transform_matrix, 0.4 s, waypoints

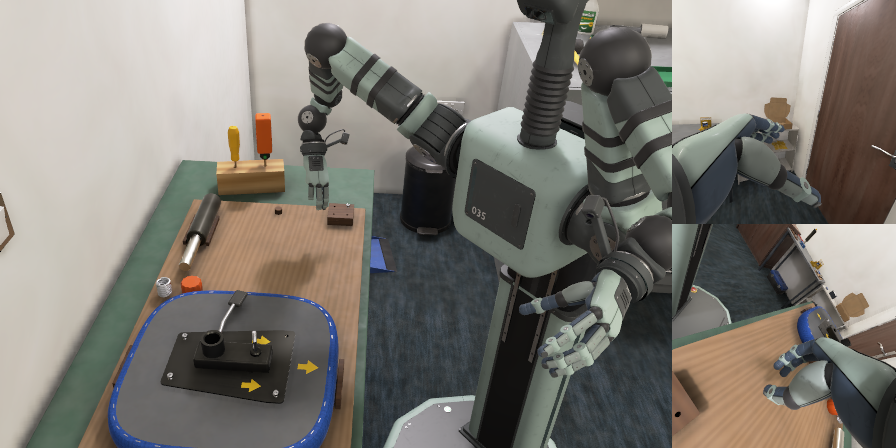R 184 -479 130, 1 -2 -100, 48 88 -1, 22, tips 13 22 105, 20 57 105, 5 57 105, -8 34 55. L 434 309 469, 75 -47 -47, -61 -75 -23, 81, tips 13 10 103, 18 -89 104, 3 -89 105, -11 -90 102. Base. Camera 944 594 992, -49 -65 -58, -81 59 2
right matrix: -0.877 0.480 0.013 0.184 0.479 0.877 -0.020 -0.479 -0.021 -0.011 -1.000 0.130; gripper: 0.022; thumb: 0.013 0.022 0.105; index: 0.020 0.057 0.105; middle: 0.005 0.057 0.105; ring: -0.008 0.034 0.055
left matrix: 0.252 -0.615 0.747 0.434 -0.462 -0.755 -0.466 0.309 0.851 -0.228 -0.474 0.469; gripper: 0.081; thumb: 0.013 0.010 0.103; index: 0.018 -0.089 0.104; middle: 0.003 -0.089 0.105; ring: -0.011 -0.090 0.102
base: 0.000 0.000 0.000

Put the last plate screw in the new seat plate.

right matrix: -0.938 0.346 0.011 0.067 0.346 0.938 -0.019 -0.524 -0.017 -0.014 -1.000 0.085
left matrix: 0.251 -0.614 0.748 0.433 -0.461 -0.755 -0.466 0.309 0.851 -0.228 -0.473 0.469
